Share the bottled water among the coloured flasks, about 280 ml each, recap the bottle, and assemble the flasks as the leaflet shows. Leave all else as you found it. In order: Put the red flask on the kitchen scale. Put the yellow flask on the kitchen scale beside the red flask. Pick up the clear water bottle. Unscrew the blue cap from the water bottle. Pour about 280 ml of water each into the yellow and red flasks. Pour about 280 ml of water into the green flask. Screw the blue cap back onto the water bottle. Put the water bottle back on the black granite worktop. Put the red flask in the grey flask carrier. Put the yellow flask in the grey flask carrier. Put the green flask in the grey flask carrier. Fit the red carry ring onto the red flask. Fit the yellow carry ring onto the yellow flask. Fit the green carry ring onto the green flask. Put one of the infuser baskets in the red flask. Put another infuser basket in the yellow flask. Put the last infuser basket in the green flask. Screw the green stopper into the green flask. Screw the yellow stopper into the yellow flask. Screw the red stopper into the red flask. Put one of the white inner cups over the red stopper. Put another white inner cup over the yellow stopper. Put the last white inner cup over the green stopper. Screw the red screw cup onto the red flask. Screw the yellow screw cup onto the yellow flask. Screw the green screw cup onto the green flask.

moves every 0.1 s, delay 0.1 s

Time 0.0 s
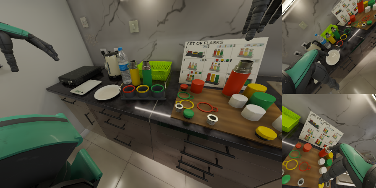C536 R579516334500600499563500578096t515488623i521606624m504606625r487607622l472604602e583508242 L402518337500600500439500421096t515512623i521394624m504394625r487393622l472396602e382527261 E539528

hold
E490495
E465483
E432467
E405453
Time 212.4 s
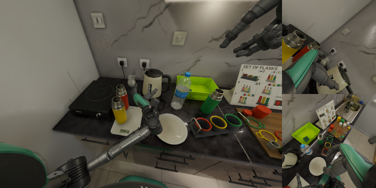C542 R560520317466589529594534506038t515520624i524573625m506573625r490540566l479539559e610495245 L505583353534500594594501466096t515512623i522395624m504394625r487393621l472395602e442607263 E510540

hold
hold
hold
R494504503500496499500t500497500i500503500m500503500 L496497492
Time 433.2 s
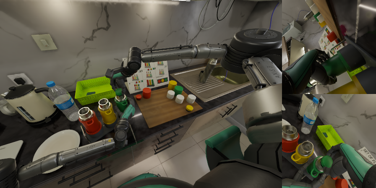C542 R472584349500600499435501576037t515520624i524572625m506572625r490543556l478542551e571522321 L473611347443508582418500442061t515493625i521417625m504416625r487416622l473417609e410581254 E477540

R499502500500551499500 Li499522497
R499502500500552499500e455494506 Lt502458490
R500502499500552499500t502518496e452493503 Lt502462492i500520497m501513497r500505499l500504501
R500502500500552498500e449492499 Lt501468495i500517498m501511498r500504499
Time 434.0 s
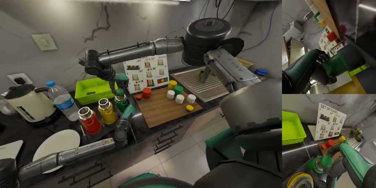C542 R472584349499600499556501583037t515520624i524572625m506572625r490543556l478542551e542519323 L473611347443508582418500442061t515493624i521417625m504417625r487416622l473417609e411581254 E477540

Lt500475497i500513499m500509499r500503500
Lt502462493i499519498m500512498r500504500
Lt503455489i499523496m500514497r500505499l500504501
Rt502512498i499494499m500494499 Li499522496
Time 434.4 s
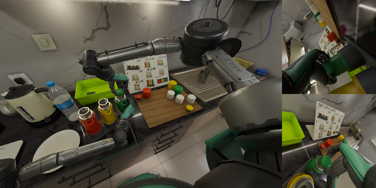C542 R472584349500600499557501582037t515520624i524572625m506572625r490543556l478542551e541519323 L473611347443508582418500442061t515493624i521417625m504417625r487417622l473418609e410581254 E477540

R500500500t500503500i500499500m500499500 Lt502458490
Rt500499500i500501500m500501500 Lt502461492i500520497m501513498l500502500
Rt500499500i500501500m500502500 Lt501466494i500517498m501511498
Rt500498500i500502500m500502500 Lt501472496i500514498m501509498r501503500l500501500
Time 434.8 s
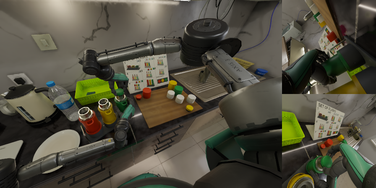C542 R472584349500600499557501582040t515518625i525573625m506573625r490543556l478542551e541519323 L473611347443508581418499442060t515493624i521417625m504417625r487417621l473418609e410581254 E477540

Rt500498500i500503500m500503500 Lt500479498i500510499m500507499l500502500
R500500500500494500500t500494500i500507500m500506500r500499502l500499501 Lt500483499i500508500m500506499r500502500
R500500500500474501500t500495500r500497503l500498504 Lt500484499r500502500
R501499500500455501500t500497500i499504500m500504500r500498506l500499503e541495501 Lt500480499i500509500m500507499
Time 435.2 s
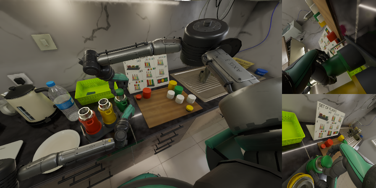C542 R472584349500600499550501587049t515514625i525578625m506578625r490542557l478541552e545519323 L473611347443508581418500442062t515494624i521417625m504417625r487416621l473418609e411581254 E477540

R501499499500447501500r500499504l501499506 Lt501470496i500514498m500509498r500503500l500503500
R501499499500445501500r500500503e550500496 Lt502458491i500521496m501513497r500505500
R501500499501445501500r500500502l501499504 Lt502456490i499522496l500504501
R500499500501446501500r500500502 Li499521497
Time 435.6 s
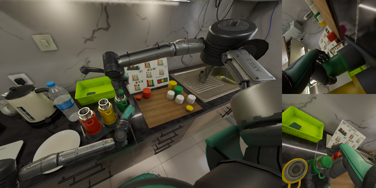C542 R472585348500600498485502599053t515512625i524581625m506581625r490540562l478540557e560518323 L473611347443508582418500442061t515493624i521418625m504417625r487417622l473418609e410581254 E477540

R500499500500449501500r500500502e535510493 Lt502459491i499520497m500512498
R501499500500453502500r500500502l500500501 Lt502463493i500518498m500511498l500502500
R501499501500456502500r500500502 Lt501468495i500515498m500510498r500504500l500501500
R500500501500457501500r500500502 Lt501473497i500513499m500509499r500503500
